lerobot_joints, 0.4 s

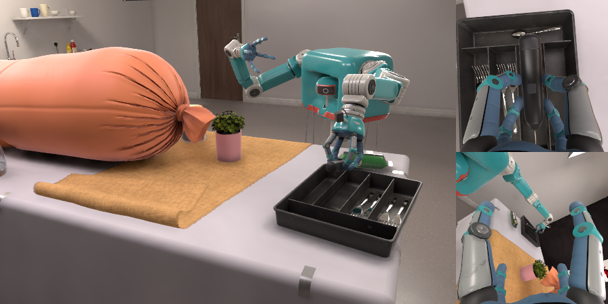R joints 54 32 -6 104 124 -77 42, 390 -85 323, -28 96 -7, 92 29 25, 126, tips 0 -73 123, 72 0 123, 0 72 123, -72 0 123. L joints 62 75 -37 37 -110 73 -39, 540 756 128, 39 28 -88, 91 -27 32, 37, tips 0 26 123, 27 0 123, 0 -24 122, -31 0 122. Torso joints 427. Camera 1124 1551 516, -30 -89 -34, -94 33 -3
{"right_j1.pos": 53.6, "right_j2.pos": 32.3, "right_j3.pos": -6.1, "right_j4.pos": 104.1, "right_j5.pos": 123.8, "right_j6.pos": -76.9, "right_j7.pos": 42.3, "right_grip.pos": 100, "right_thumb_x.pos": 0.0, "right_thumb_y.pos": -72.5, "right_thumb_z.pos": 123.2, "right_index_x.pos": 72.4, "right_index_y.pos": 0.0, "right_index_z.pos": 123.3, "right_middle_x.pos": 0.0, "right_middle_y.pos": 72.4, "right_middle_z.pos": 123.3, "right_ring_x.pos": -72.4, "right_ring_y.pos": 0.0, "right_ring_z.pos": 123.3, "left_j1.pos": 62.3, "left_j2.pos": 75.4, "left_j3.pos": -36.6, "left_j4.pos": 37.1, "left_j5.pos": -110.4, "left_j6.pos": 73.3, "left_j7.pos": -39.4, "left_grip.pos": 29, "left_thumb_x.pos": 0.0, "left_thumb_y.pos": 26.4, "left_thumb_z.pos": 123.3, "left_index_x.pos": 26.8, "left_index_y.pos": 0.0, "left_index_z.pos": 122.8, "left_middle_x.pos": 0.0, "left_middle_y.pos": -23.9, "left_middle_z.pos": 122.2, "left_ring_x.pos": -30.8, "left_ring_y.pos": 0.0, "left_ring_z.pos": 121.9, "t1.pos": 426.7}

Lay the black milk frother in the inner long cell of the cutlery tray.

{"right_j1.pos": 53.5, "right_j2.pos": 32.3, "right_j3.pos": -6.1, "right_j4.pos": 104.1, "right_j5.pos": 123.8, "right_j6.pos": -76.9, "right_j7.pos": 42.4, "right_grip.pos": 100, "right_thumb_x.pos": 0.0, "right_thumb_y.pos": -72.5, "right_thumb_z.pos": 123.2, "right_index_x.pos": 72.3, "right_index_y.pos": 0.0, "right_index_z.pos": 123.3, "right_middle_x.pos": 0.0, "right_middle_y.pos": 72.3, "right_middle_z.pos": 123.3, "right_ring_x.pos": -72.3, "right_ring_y.pos": 0.0, "right_ring_z.pos": 123.3, "left_j1.pos": 61.6, "left_j2.pos": 73.8, "left_j3.pos": -36.9, "left_j4.pos": 34.6, "left_j5.pos": -110.5, "left_j6.pos": 71.1, "left_j7.pos": -40.0, "left_grip.pos": 18, "left_thumb_x.pos": 0.0, "left_thumb_y.pos": 16.2, "left_thumb_z.pos": 119.3, "left_index_x.pos": 13.9, "left_index_y.pos": 0.0, "left_index_z.pos": 118.3, "left_middle_x.pos": 0.0, "left_middle_y.pos": -12.5, "left_middle_z.pos": 117.8, "left_ring_x.pos": -21.9, "left_ring_y.pos": 0.0, "left_ring_z.pos": 119.7, "t1.pos": 426.7}
